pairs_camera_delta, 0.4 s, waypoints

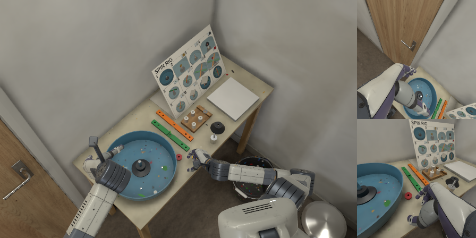R 50 201 1533, -55 44 71, -1 -85 52, 33, tips 15 14 124, 15 79 126, 6 44 74, -10 40 66, -22 39 59. L -236 112 1078, 17 -31 93, 89 -35 -28, 96, tips 15 12 123, 21 -106 124, 4 -106 125, -13 -107 122, -28 -104 102. Camera 1470, 0 -52 -85

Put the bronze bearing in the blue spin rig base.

R: position x=+23 y=-18 z=+11 rotation rx=+0.0 ry=-7.3 rz=-12.2 grip=+1 thumb thumb_x=+0 thumb_y=+0 thumb_z=+0 index index_x=+0 index_y=+0 index_z=+0 middle middle_x=+0 middle_y=+0 middle_z=+0 ring ring_x=+0 ring_y=-1 ring_z=+0 little little_x=+1 little_y=-1 little_z=+0 | L: position x=+1 y=-1 z=+0
